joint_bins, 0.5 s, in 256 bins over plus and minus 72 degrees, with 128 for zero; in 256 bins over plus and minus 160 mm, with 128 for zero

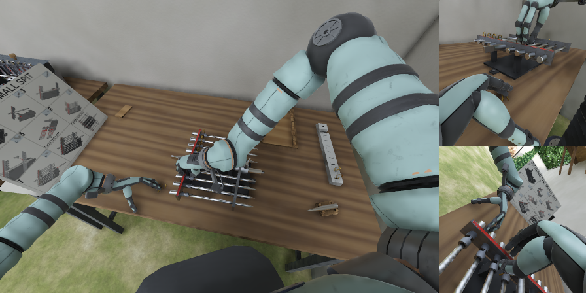R joints 108 35 -130 116 -6 -35 134, 418 -3 105, 17 13 -98, 47 86 20, 16, tips 13 25 104, 18 54 105, 4 53 106. L joints 34 42 -43 73 138 -79 -11, 405 149 20, -60 -45 -66, -59 81 -2, 81, tips 13 10 103, 18 -89 104, 3 -89 105. Torso joints 290. Base. Camera 110 -20 613, 60 -17 -78, -25 -97 2

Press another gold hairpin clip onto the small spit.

128 128 128 128 128 128 128 53 128 128 128 128 128 128 128 128 128 138 125 125 111 137 104 119 255 128 128 128 128 128 128 128 128 128 128 128 128 128
